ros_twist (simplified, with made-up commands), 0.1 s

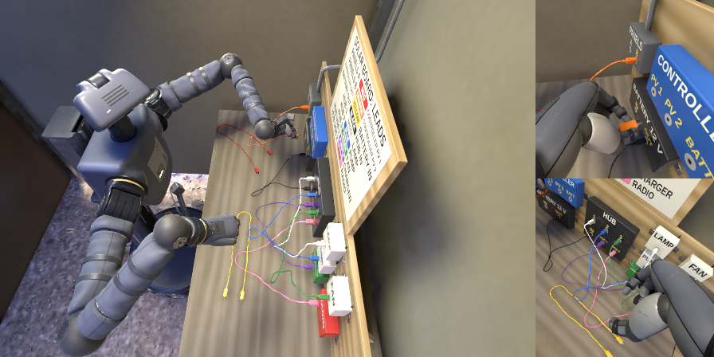R 386 -287 363, -7 25 -97, 96 26 0, 24, tips 15 20 125, 15 74 125, 7 43 74, -10 40 66, -21 39 60. L 623 221 215, 64 4 -76, 6 -100 0, 1, tips 18 -36 124, 17 -58 125, 7 -45 63, -10 -44 55, -22 -42 51. Base. Camera 480 -618 1116, 3 56 -83, 100 2 5

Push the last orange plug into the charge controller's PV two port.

right_twist: {linear: {x: 0.000, y: 0.000, z: 0.000}, angular: {x: 0.00, y: 0.00, z: 0.00}}
right_gripper: {position: 0.023}
right_thumb: {thumb_x: 0.000, thumb_y: 0.000, thumb_z: 0.000}
right_index: {index_x: 0.000, index_y: 0.000, index_z: 0.000}
right_middle: {middle_x: 0.000, middle_y: 0.000, middle_z: 0.000}
right_ring: {ring_x: 0.000, ring_y: 0.000, ring_z: 0.000}
right_little: {little_x: 0.000, little_y: 0.000, little_z: 0.000}
left_twist: {linear: {x: 0.093, y: 0.002, z: -0.012}, angular: {x: 0.00, y: 0.00, z: 0.00}}
left_gripper: {position: 0.000}
left_thumb: {thumb_x: 0.002, thumb_y: -0.032, thumb_z: -0.011}
left_index: {index_x: 0.007, index_y: 0.020, index_z: -0.010}
left_middle: {middle_x: 0.000, middle_y: 0.000, middle_z: 0.000}
left_ring: {ring_x: 0.000, ring_y: 0.000, ring_z: 0.000}
left_little: {little_x: 0.000, little_y: 0.000, little_z: 0.000}
cmd_vel: {linear: {x: 0.000, y: 0.000}, angular: {z: 0.00}}
